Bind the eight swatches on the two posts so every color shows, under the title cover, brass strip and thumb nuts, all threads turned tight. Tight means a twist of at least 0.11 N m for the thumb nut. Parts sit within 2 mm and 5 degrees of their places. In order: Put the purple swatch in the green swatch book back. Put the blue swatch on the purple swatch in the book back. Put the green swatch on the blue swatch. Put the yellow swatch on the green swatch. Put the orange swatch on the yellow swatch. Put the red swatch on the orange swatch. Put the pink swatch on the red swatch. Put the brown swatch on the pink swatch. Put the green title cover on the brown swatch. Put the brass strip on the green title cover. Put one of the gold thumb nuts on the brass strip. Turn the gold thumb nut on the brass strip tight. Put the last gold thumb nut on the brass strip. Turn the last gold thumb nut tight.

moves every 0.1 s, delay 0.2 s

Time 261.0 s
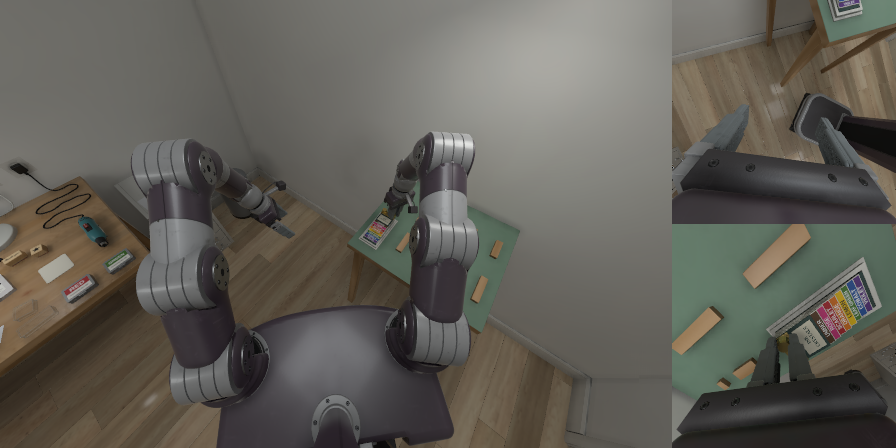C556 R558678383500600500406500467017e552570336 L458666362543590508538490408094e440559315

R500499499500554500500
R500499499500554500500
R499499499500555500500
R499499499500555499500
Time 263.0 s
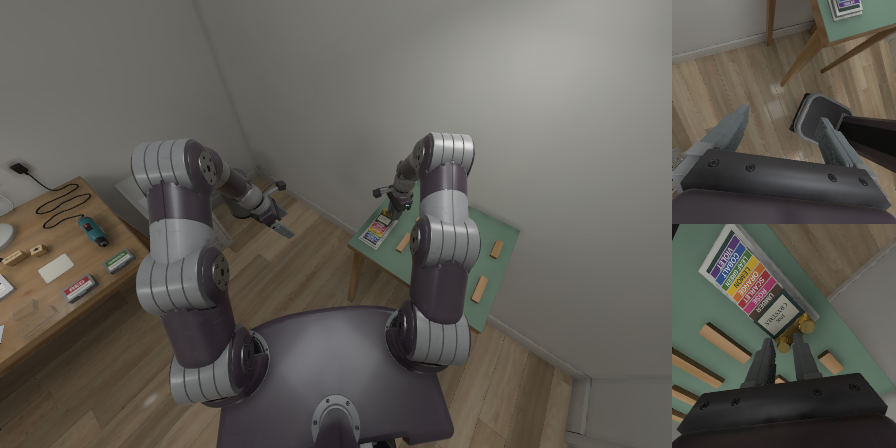C556 R558678383500600500460500592027e552570336 L458666362543590508538490408094e440559315

R500499499500445500500
R500499499500445500500
R500499499500445500500
R500499499500446500500
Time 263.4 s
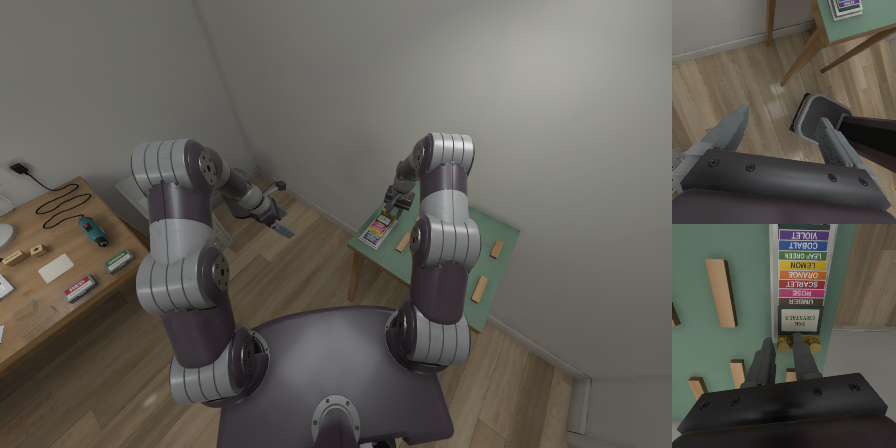C556 R558679383500600500410500544027e552570336 L458666362543590508538490408094e440559315

R500499499499446500500
R500499499499445500500
R499499499500445500500
R499499499500446500500
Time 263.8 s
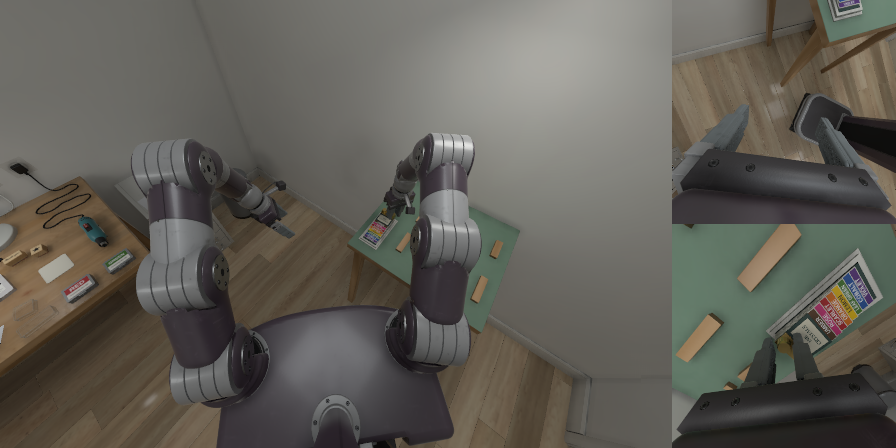C556 R558678383500600500410500457027e552570336 L458666362543590508538490408094e440559315

R500499499500446500500
R500499499500446501500
R500499499500445501500
R500499499500445500500
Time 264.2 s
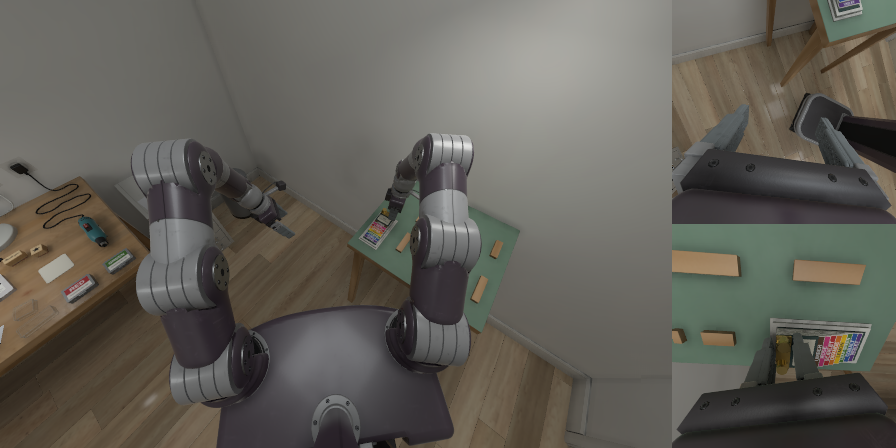C556 R558679383500600500468500405027e552570336 L458666362543590508538490408094e440559315

R500499499500446500500
R500499499500445500500
R500499499500446500500
R500499499500449501500
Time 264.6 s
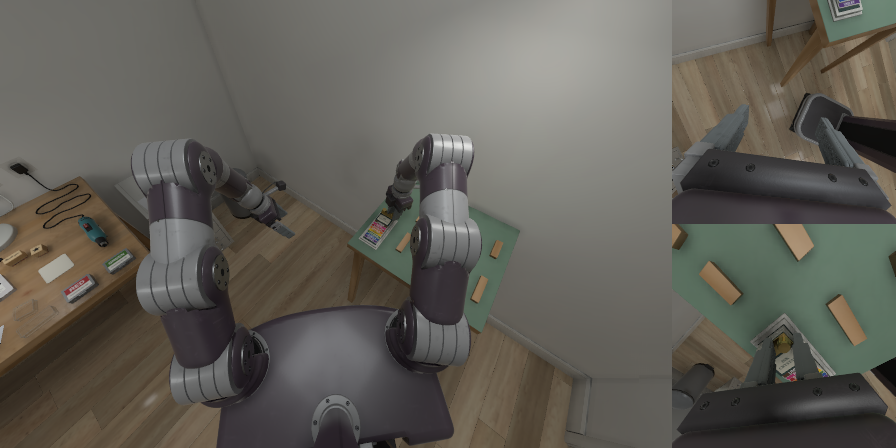C556 R558679383500600500538500408027e552570336 L458666362543590508538490408094e440559315

R500499499500468501500
hold
hold
hold
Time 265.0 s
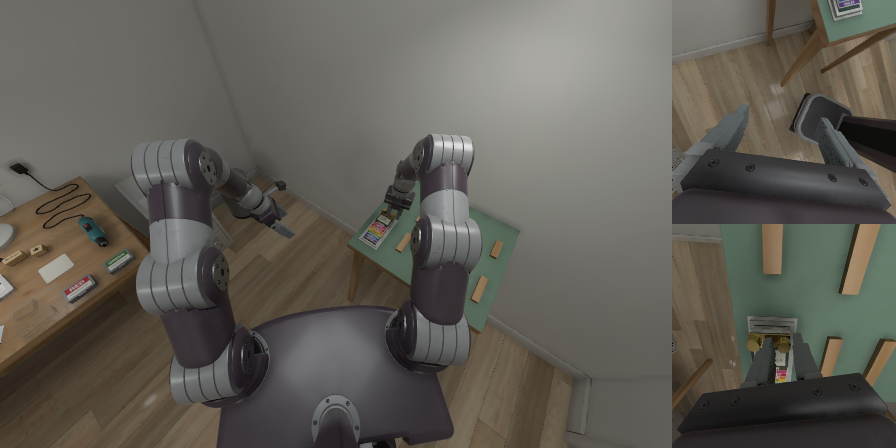C556 R558678383500600500591500458027e552570336 L458666362543590508538490408094e440559315

R499499499500500500483
hold
hold
hold
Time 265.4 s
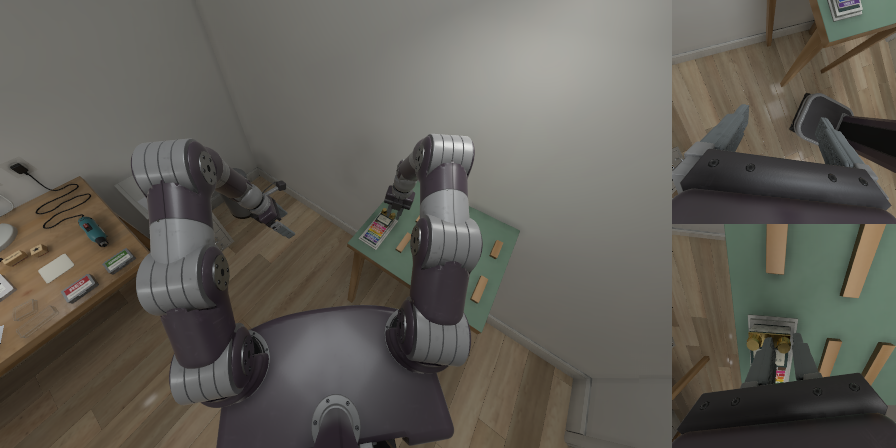C556 R558679383500600500592500462026e552570336 L458666362543590508538490408094e440559315

R500499499501512500500
R500499499501533499500
R500499499500549499500
R499499499500554500500
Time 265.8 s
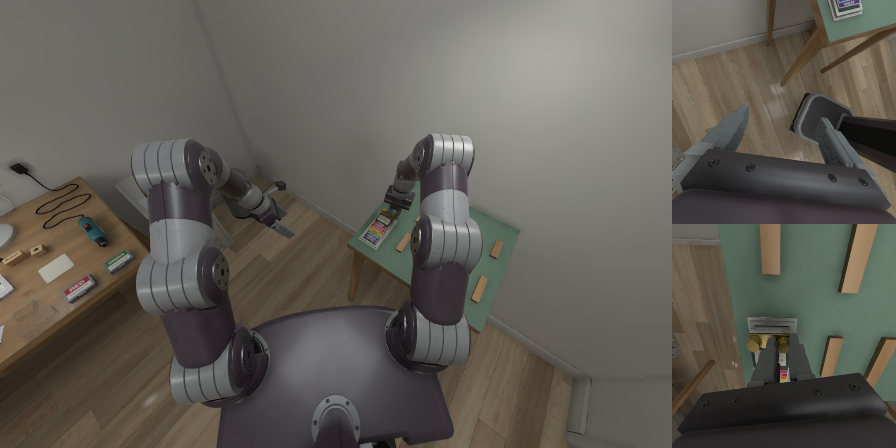C556 R558679383500600500587500451017e552570335 L458666362543590508538490408094e440559315

R499499499500554500500
R500499499500555500500
R500499499500555500500
R499499499500555500500
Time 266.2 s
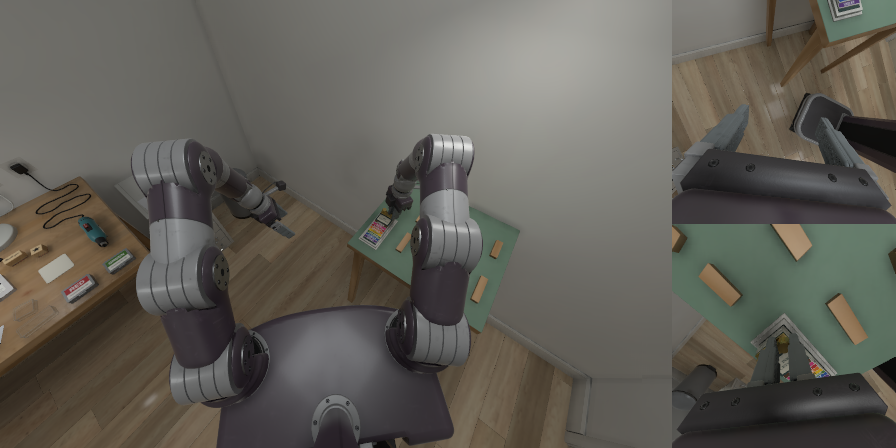C556 R558679383500600500527500404017e551570335 L458666362543590508538490408094e440559315

R499499499500555500500
R499499499500554500500
R500499499500555499500
R500499499500555499500
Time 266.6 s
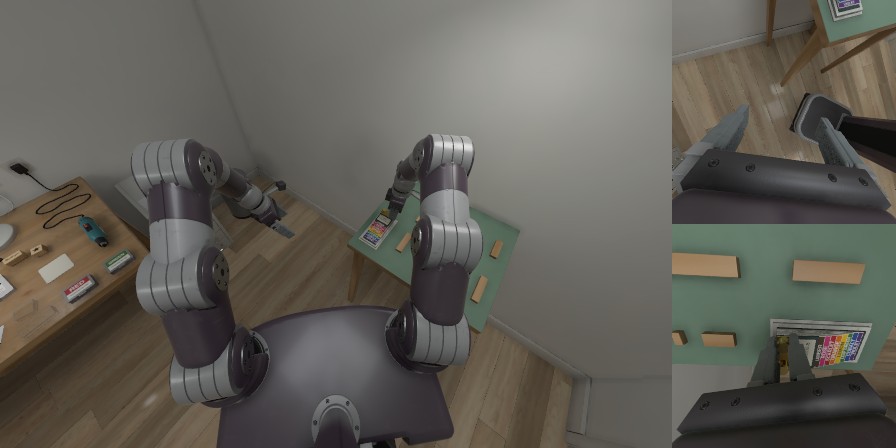C556 R558679383500600500449500414017e552570335 L458666362543590508538490408094e440559315

R499499499500555500500
R499499499501555500500
R500499499501554500500
R500499499500554500500
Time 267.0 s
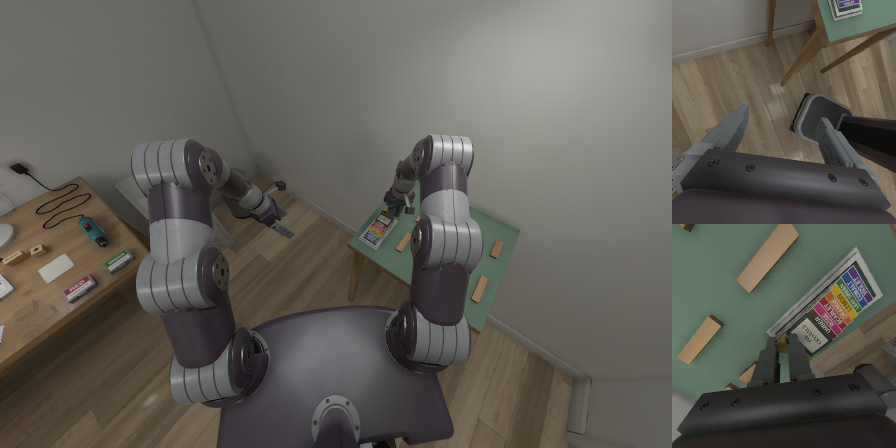C556 R558679383500600500403500478017e552571335 L458666362543590508538490408094e440559315

R500499499500554500500
R499499499500554500500
R499499499500554500500e500499504 Le500501500
R499499499500555499500
